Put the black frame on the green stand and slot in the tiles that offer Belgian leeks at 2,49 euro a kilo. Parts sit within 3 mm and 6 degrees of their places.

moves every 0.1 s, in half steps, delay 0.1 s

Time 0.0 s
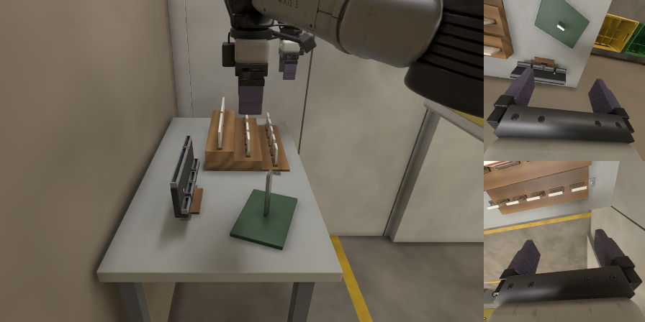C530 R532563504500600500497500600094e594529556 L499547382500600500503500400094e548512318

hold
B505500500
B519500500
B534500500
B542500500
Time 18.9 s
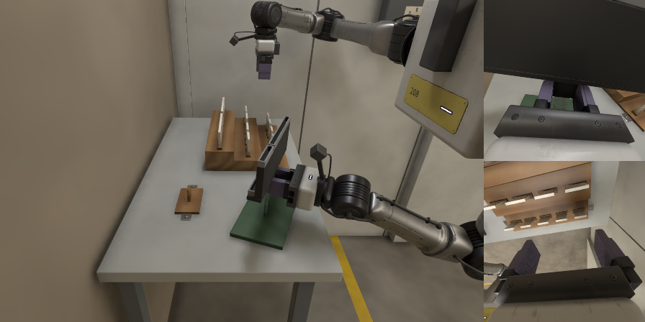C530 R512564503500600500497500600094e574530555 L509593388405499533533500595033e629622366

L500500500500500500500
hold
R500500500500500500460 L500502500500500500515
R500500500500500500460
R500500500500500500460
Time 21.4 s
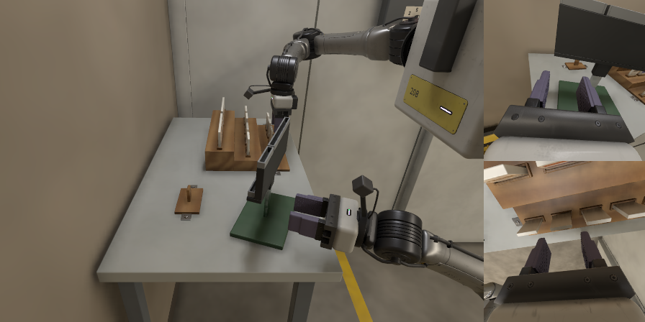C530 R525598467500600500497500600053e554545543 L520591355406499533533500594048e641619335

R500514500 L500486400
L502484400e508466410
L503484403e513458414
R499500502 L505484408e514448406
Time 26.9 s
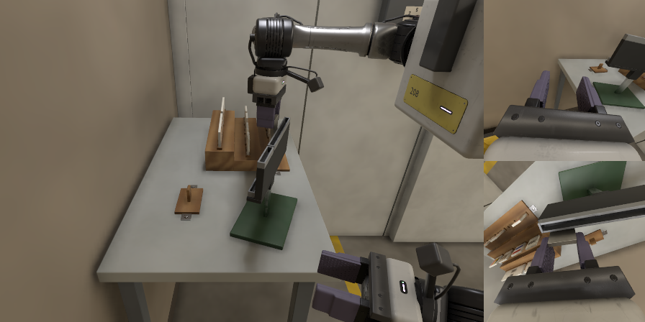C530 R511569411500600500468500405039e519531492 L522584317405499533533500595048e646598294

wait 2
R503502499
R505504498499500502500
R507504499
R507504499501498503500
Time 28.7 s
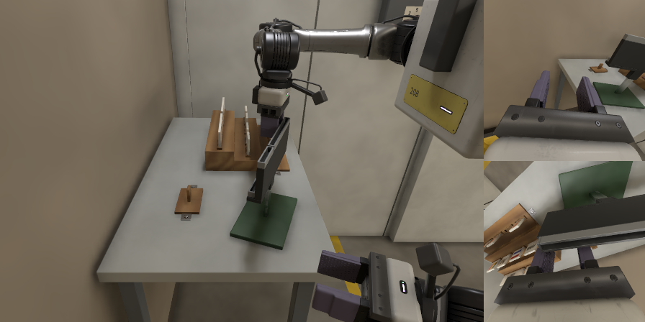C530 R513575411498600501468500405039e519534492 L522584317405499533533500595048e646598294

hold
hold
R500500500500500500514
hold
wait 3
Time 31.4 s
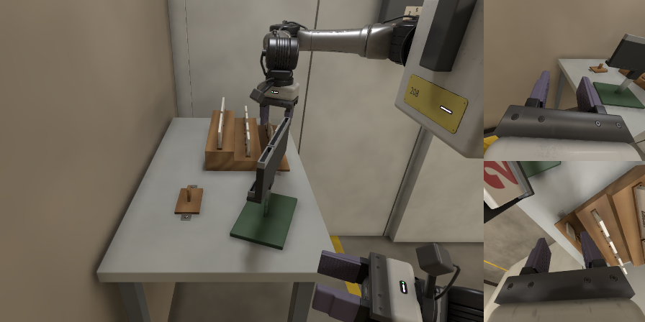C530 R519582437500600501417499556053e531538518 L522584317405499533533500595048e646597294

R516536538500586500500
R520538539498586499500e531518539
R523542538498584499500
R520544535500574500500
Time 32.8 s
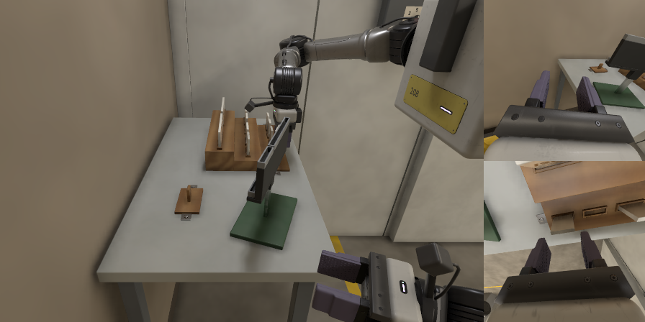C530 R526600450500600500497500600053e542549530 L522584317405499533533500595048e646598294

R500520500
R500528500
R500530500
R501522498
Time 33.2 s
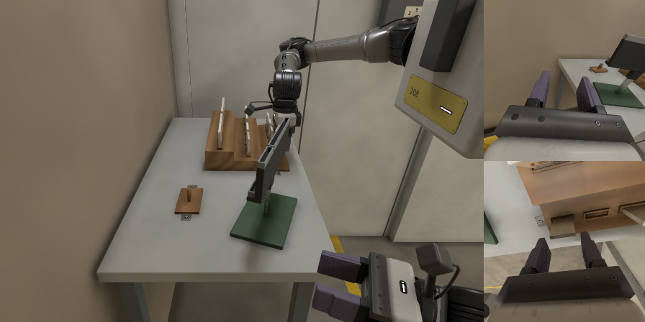C530 R526605450500600500497500600053e542552530 L522584317405499533533500595048e646598294

R501514498
hold
hold
hold
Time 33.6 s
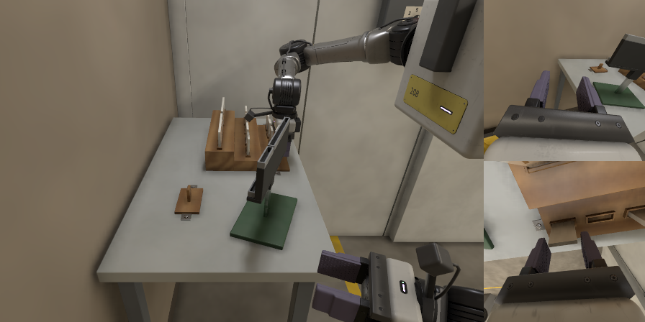C530 R526607450500600500497500600053e542553529 L522584317405499533533500595048e646598294

R500500500500500500460
R500500500500500500460
R500500500500500500460
hold
R499500502500500500460
R500500500500500500460
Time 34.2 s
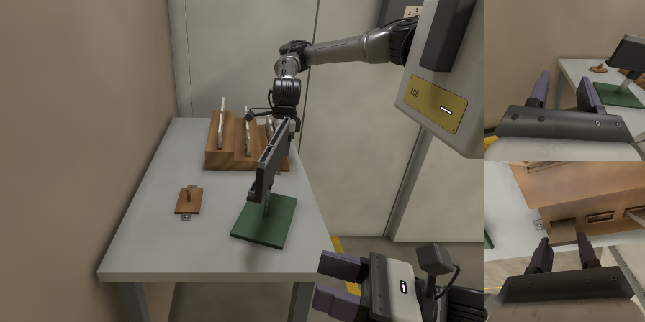C530 R526607450500600500497500600040e543553530 L522584317405499533533500595048e646598294

R500500500
hold
R500490500
R500472500
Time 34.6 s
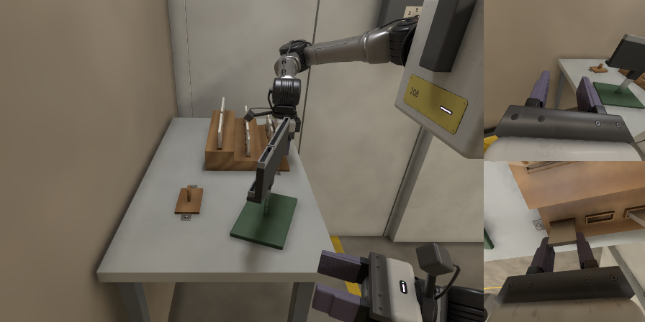C530 R526607450500600500497500600039e542553530 L522584317405499533533500595048e646598294

R493454495500490500500
R483438484500472500500e477462483
R471434470502450501500e464454472 L500500500
R463438460502430501500
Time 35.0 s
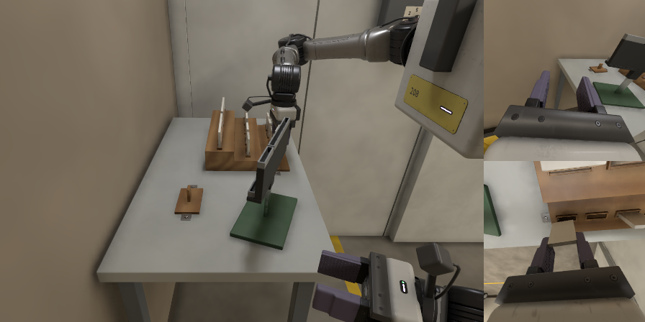C530 R522594447500600500476500597039e538545526 L522584317405499533533500595048e646598294

R457446453501420498500
R456452451501418498500
R459456449500418500500
R459458448502418501500
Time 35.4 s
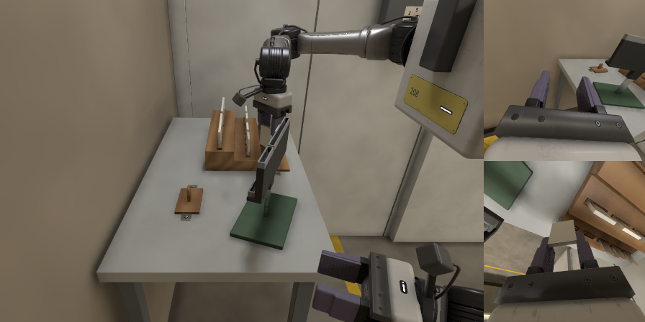C530 R513583436500600501425499566039e529539515 L522584317405499532532500595048e646598295

R459462443502416501500
R462464438500416500500e469472441
R464466432500418500500
R467468429500418500500
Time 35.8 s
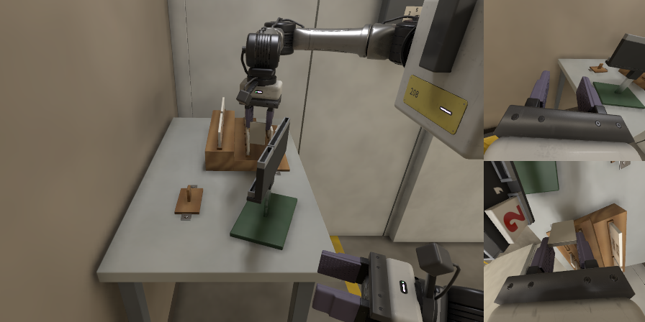C530 R505575422500600502400499508039e522533501 L522585317405499533533500595048e646598295

R470468424500416500500
R473470421500416500500
R476472420499418502500
R482476420499418502500e487482420
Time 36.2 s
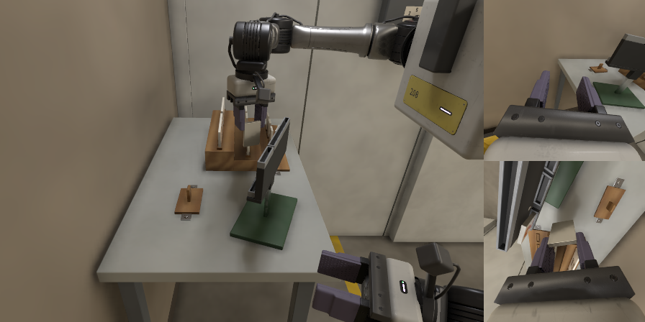C530 R499568405499600501415500448039e518530484 L522584317405499532532500595048e646598295

R491482424502420501500e491480424
R502486429502422501500e495484430
R514494438500434500500
R521506452498454499500
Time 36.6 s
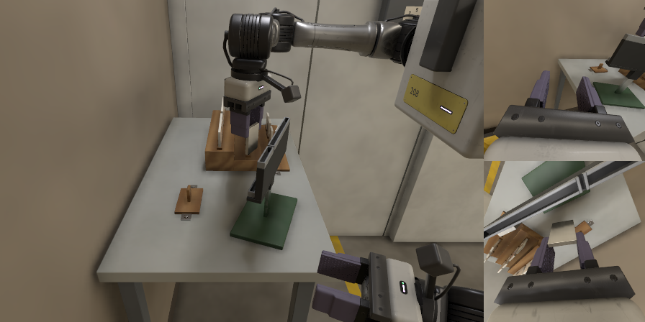C530 R499565389498600502456501410039e517526468 L522584317405499532532500595048e646598294

R522514470500472500500
R517516486500488500500
R511512496
R504506500
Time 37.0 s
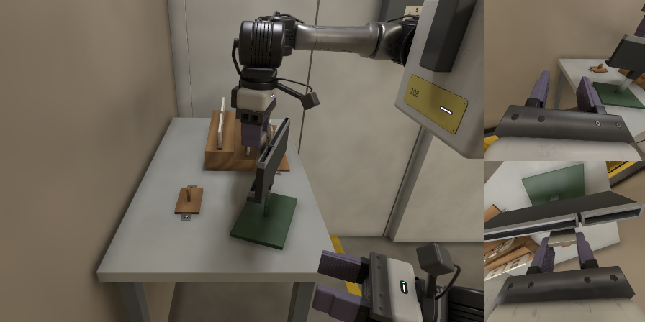C530 R503568385498600501468500405039e517528465 L522584317405499533533500595048e646598294

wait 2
R503500499
R505504498
R507508499
R507508499500498500500
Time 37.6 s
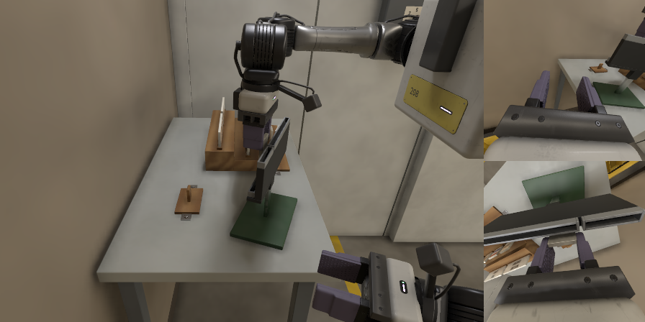C530 R504569385498600501468500405039e517529465 L522584317405499533533500595048e646598294

R504508500
R503510499
R500512500
R500512500
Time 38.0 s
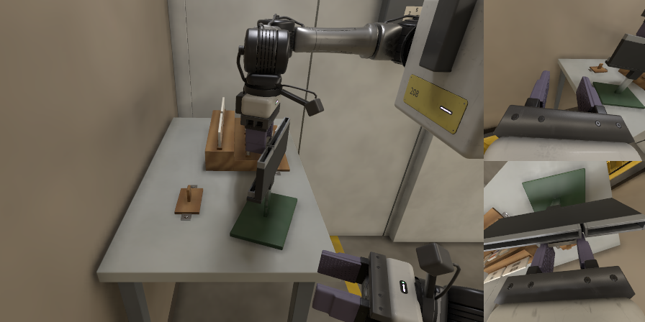C530 R504571385498600501469500405039e517530465 L522584317405499533533500595048e646598294

R500510500
R500510500
R500510500
R500510500
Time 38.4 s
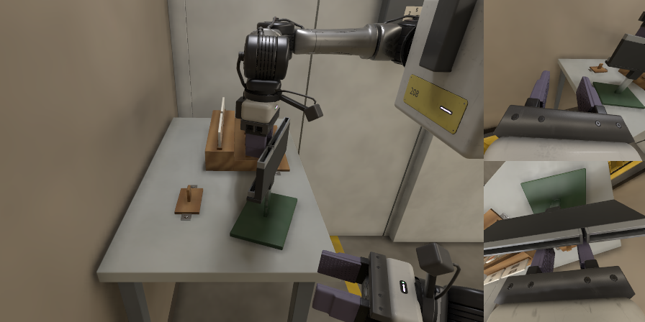C530 R504574385498600501469500405039e517532465 L522584317405499533533500595048e646598294

R500506500
hold
hold
hold
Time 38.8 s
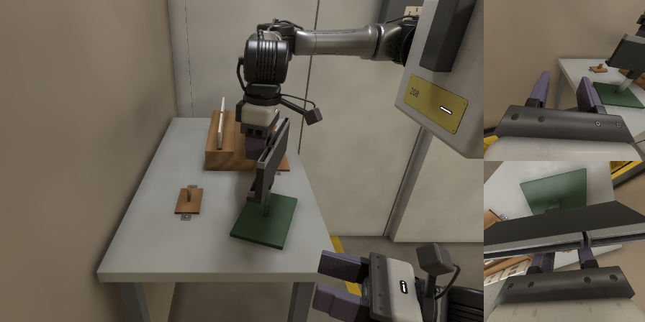C530 R504575385498600501469500405039e517532465 L522584317405499533533500595048e646598294

hold
hold
hold
hold
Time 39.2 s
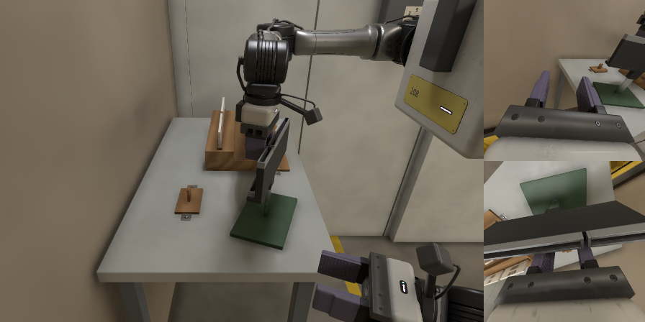C530 R504575385498600501469500405039e517532465 L522584317405499533533500595048e646598294

hold
hold
hold
hold
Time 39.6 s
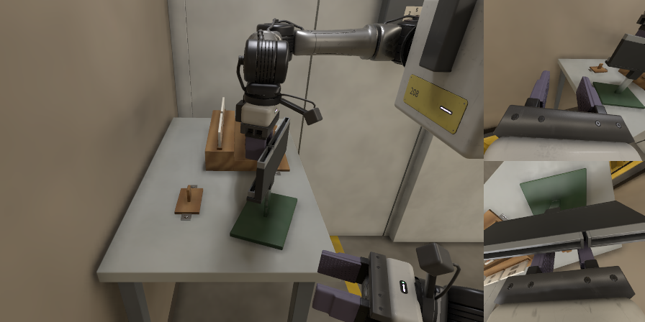C530 R504575385498600501469500405039e517532465 L522584317405499533533500595048e646598294

R500502500500500500526
hold
R500500500
hold
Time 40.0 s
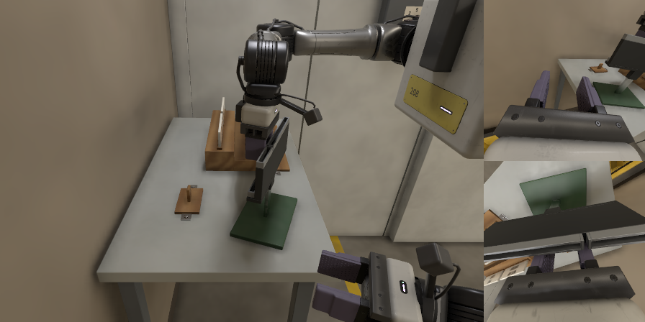C530 R504575385498600501469500405042e517532465 L522584317405499533533500595048e646598294

hold
hold
hold
hold
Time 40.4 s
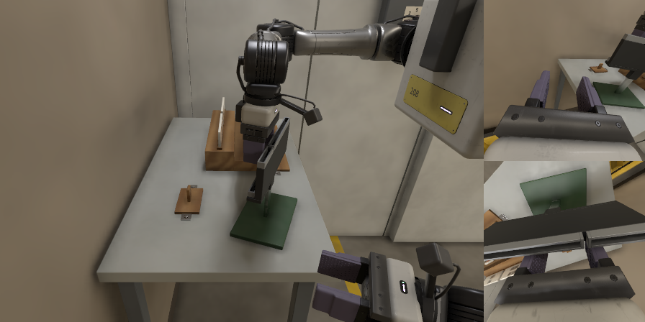C530 R504575385498600501469500405065e517532465 L522584317405499533533500595048e646598294

R500488500
R500466500
R498454506500504500500
R498460514500512500500
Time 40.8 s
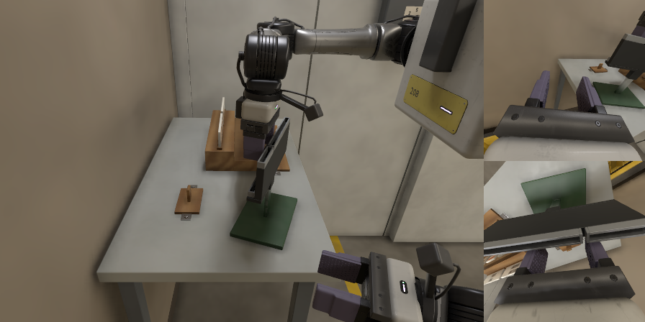C530 R504570385498600501468500405065e517529465 L522584317405499533533500595048e646598294

R495474537500528500500
R490486568500550500500e502486562
R489498591500568500500
R488510604500578500500
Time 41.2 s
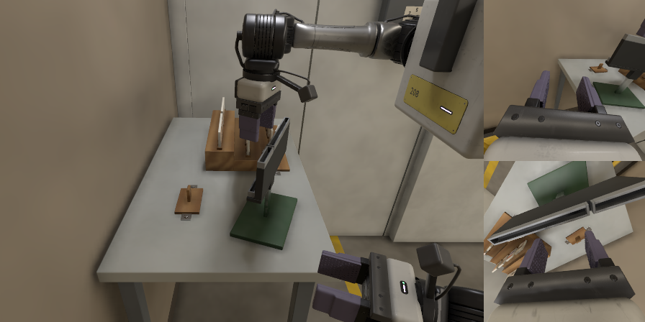C530 R503565395498600501443500418065e517527478 L522584317405499533533500595048e646597294

R489520606498580499500
R490522604500580500500
R494524604500580500500
R497526603500580500500e534510593
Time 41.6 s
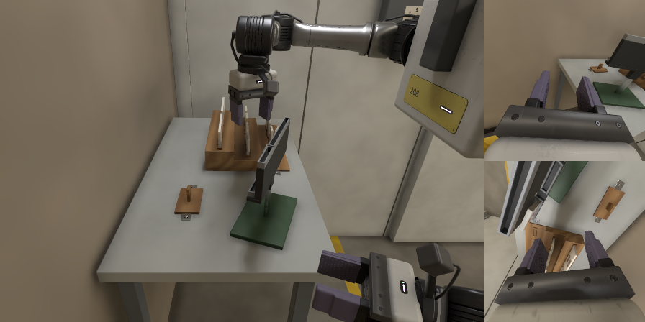C530 R500569419498600502406499465065e522531500 L522584317405499533533500595048e646597294

R499528604500578500500e540508594
R503530604500576500500
R506532603500576500500
R506530603500578500500
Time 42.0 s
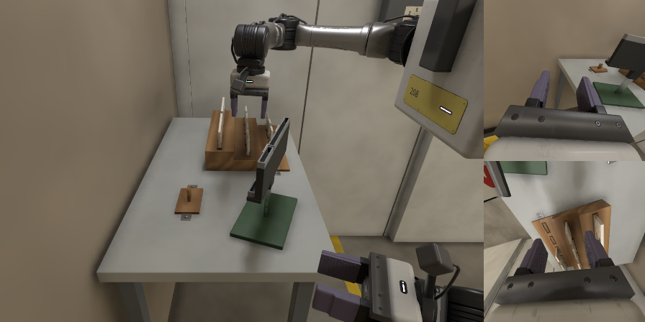C530 R500575442499600501403499524065e532534519 L522584317405499533533500595048e646598294

R506526603498578499500
R507522605498576499500
R506520607500576500500
R509518606500578500500e570498565
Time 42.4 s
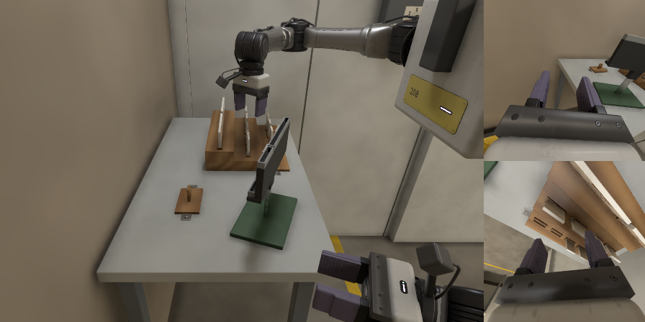C530 R502581465500600501433500574065e546537536 L522584317405499533533500595048e646598294

R508518602500576500500
R506520596500570500500
R504526580500558500500
R504534556500542500500
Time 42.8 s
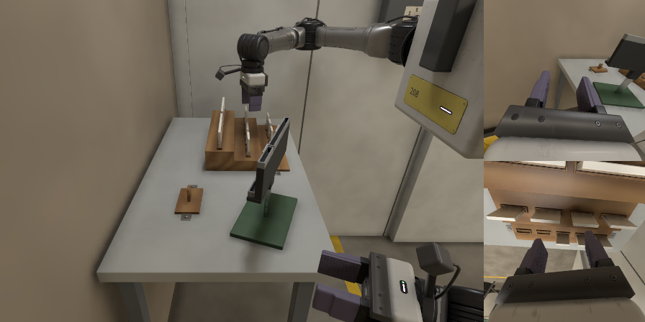C530 R503586487500600500482500598065e560537547 L522584317405499533533500595048e646598294

R502534531500524500500
R502528512
R499516502
R500508500
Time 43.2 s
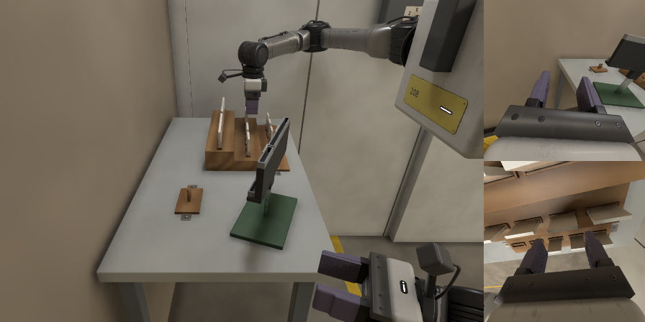C530 R503592493500600500498500600065e562539549 L522584317405499533533500595048e646598294

hold
hold
hold
R498510499
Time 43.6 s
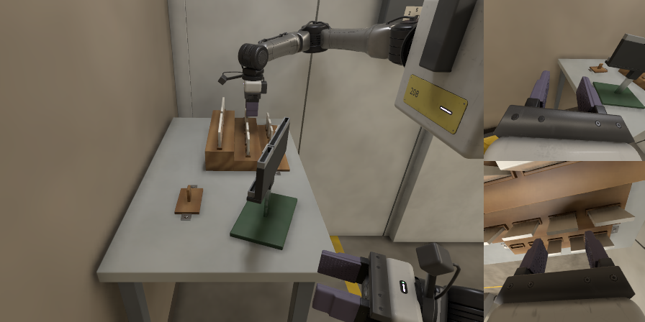C530 R504593493500600500497500600065e562539549 L522584317405499533533500595048e646598294

R498520499
R501528498
R501528498499500502500
R500522500
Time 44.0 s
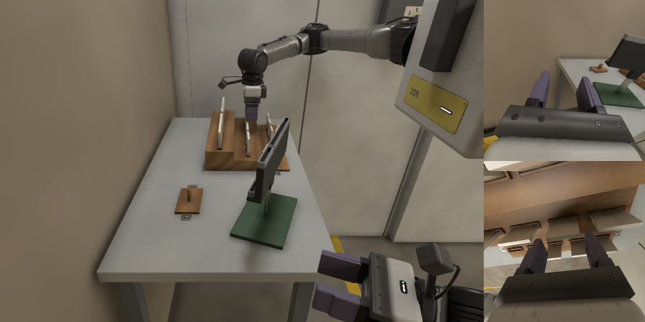C530 R503598492500600500497500600065e562541548 L522584317405499533533500595048e646598294

R500514500
hold
hold
hold
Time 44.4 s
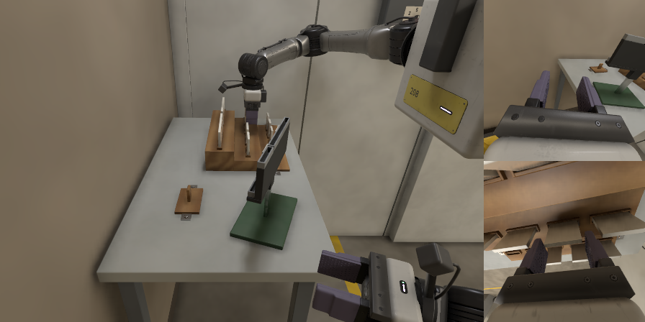C530 R503600492500600500497500600065e562542548 L522584317405499533533500595048e646598294

R500500500500500500460
R499500502500500500460
R500500500500500500460
R500500500
R500500500500500500460
R500500500500500500490
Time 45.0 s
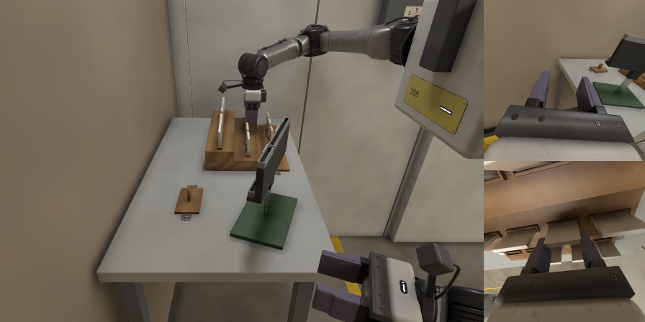C530 R503600493500600500497500600051e562542548 L522584317405499533533500595048e646598294

R500490500500500500490
R500472500500500500490
R503454493500494500500e497476501
R512442477500480500500
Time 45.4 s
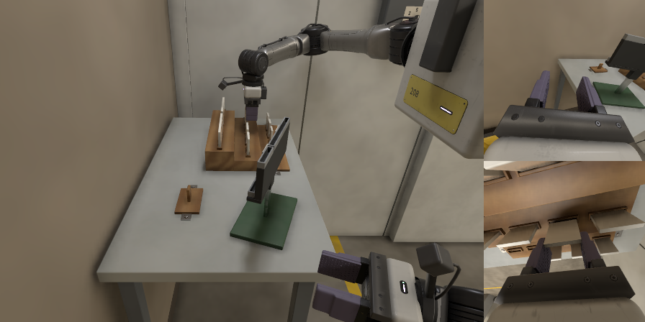C530 R504594492499600500496500600051e562539549 L522584317405499533533500595048e646598294

R522440455501462498500
R530444430501446498500
R527452412500436500500
R514462402500430500500
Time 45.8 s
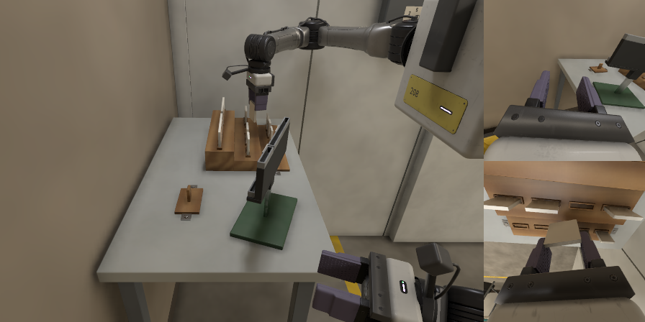C530 R509582478500600500459500591051e556536545 L522584317405499533533500595048e646598294

R499470397500430500500
R487474394500432500500e420486428
R481478394500432500500
R477480396500434500500
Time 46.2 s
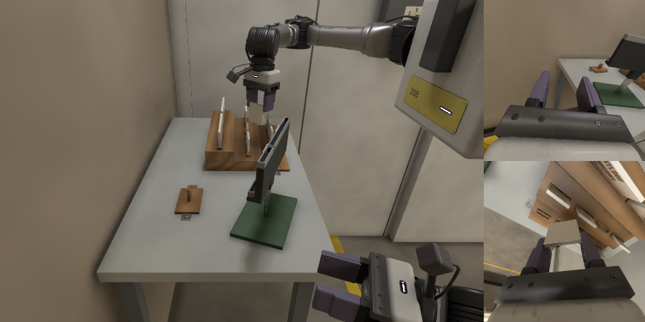C530 R508576455500600501418499557051e539533530 L522584317405499532532500595048e646598295

R476482398502436501500
R475482396502436501500
R476482394500434500500
R477482396500434500500
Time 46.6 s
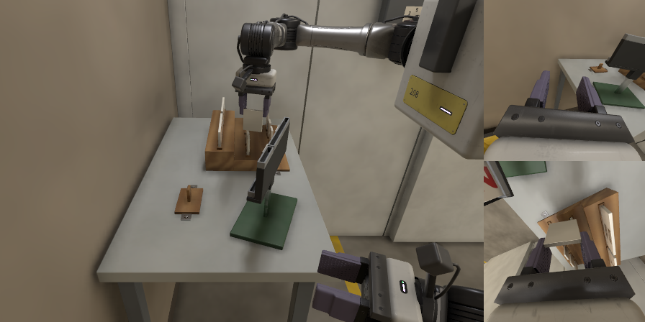C530 R502572432499600502401499511051e526532509 L522584317405499532532500595048e646598295

R477482396500432500500e460484402
R478482395500432500500e467482401
R481482394500432500500e473486397
R482484394500430500500e480488395
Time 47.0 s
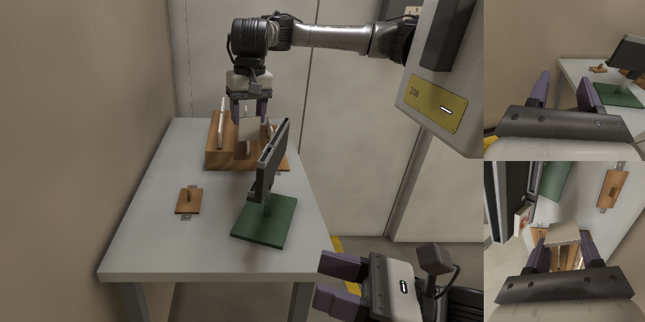C530 R498568409499600502408500460051e518529487 L522584317405499532532500595048e646598294

R482484394499430502500e486488396
R484484395499430502500e493488399
R488486397499432502500
R491494400500436500500
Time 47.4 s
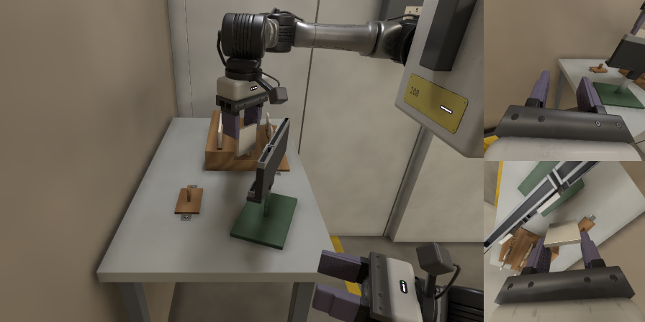C530 R495565385498600501441500419051e517526463 L522584317405499532532500595048e646597294

R499504417500448500500
R509512439499464502500
R514518462499478502500
R515518485
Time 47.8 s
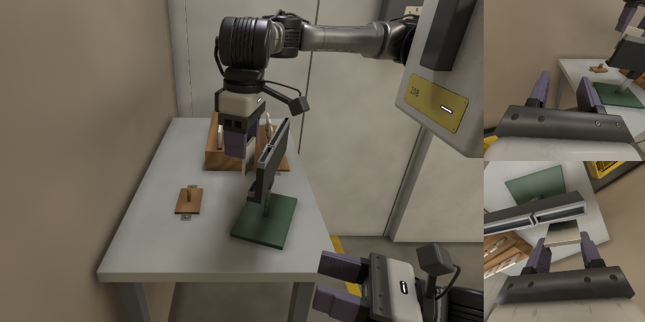C530 R497567371498600501468500405051e519527449 L522584317405499532532500595048e646597294

R511512496
R504506500
hold
hold
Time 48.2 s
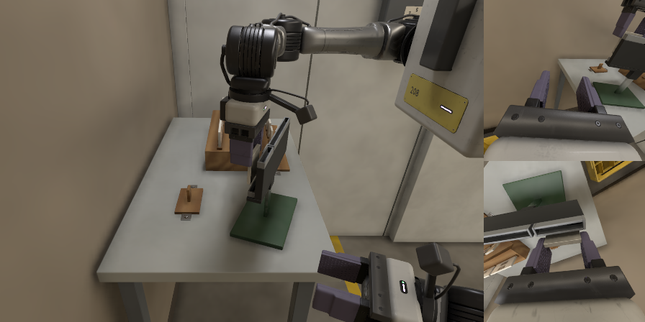C530 R498569370497600501468500405051e519528449 L522584317405499533533500595048e646597294

hold
R502500501
R505504498499500497500
R506508496
R505508498
R504508500
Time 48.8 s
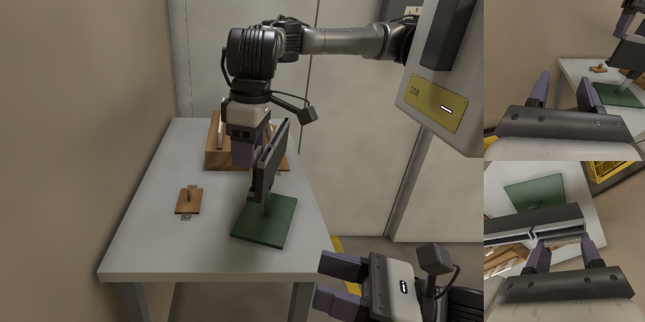C530 R499570370499600501468500405051e519529449 L522584317405499533533500595048e646597294

R502510501
R500512500
R498510499
R498510499
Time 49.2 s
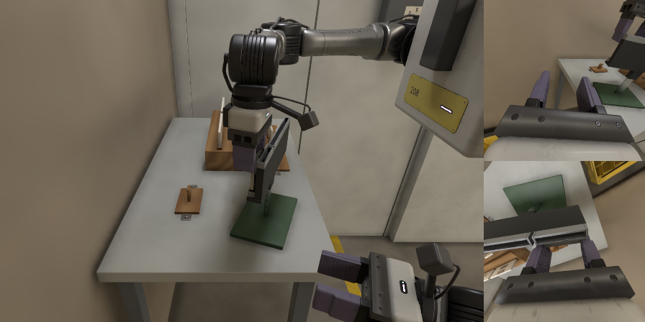C530 R499572370499600501468500405051e518531449 L522584317405499533533500595048e646597294

R500510500
R500510500
R500510500
R500508500
